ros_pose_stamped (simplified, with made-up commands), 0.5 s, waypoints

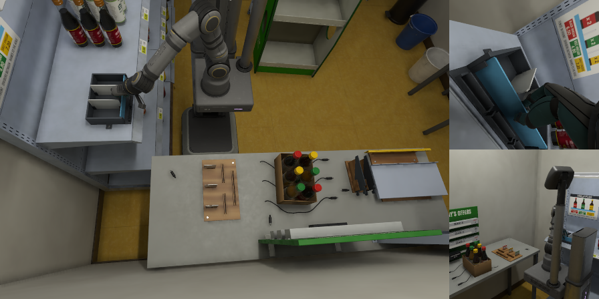R 182 -410 171, -33 -9 -94, -3 -99 10, 0, tips 13 33 105, 18 45 106, 3 47 105. Base. Camera 782 -100 1098, -34 11 -93, 7 99 9
pose: {position: {x: 0.1821, y: -0.4101, z: 0.1712}, orientation: {x: 0.985, y: -0.022, z: -0.164, w: 0.049}}
gripper: {position: 0.0003}
thumb: {thumb_x: 0.0130, thumb_y: 0.0329, thumb_z: 0.1045}
index: {index_x: 0.0178, index_y: 0.0450, index_z: 0.1058}
middle: {middle_x: 0.0030, middle_y: 0.0466, middle_z: 0.1052}
base: {forward: 0.0000, left: 0.0000, turn_left: 0.000}

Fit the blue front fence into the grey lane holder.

pose: {position: {x: 0.1827, y: -0.4105, z: 0.1692}, orientation: {x: 0.986, y: -0.022, z: -0.160, w: 0.051}}
gripper: {position: 0.0030}
thumb: {thumb_x: 0.0129, thumb_y: 0.0319, thumb_z: 0.1045}
index: {index_x: 0.0178, index_y: 0.0471, index_z: 0.1059}
middle: {middle_x: 0.0030, middle_y: 0.0485, middle_z: 0.1052}
base: {forward: 0.0000, left: -0.0001, turn_left: 0.000}
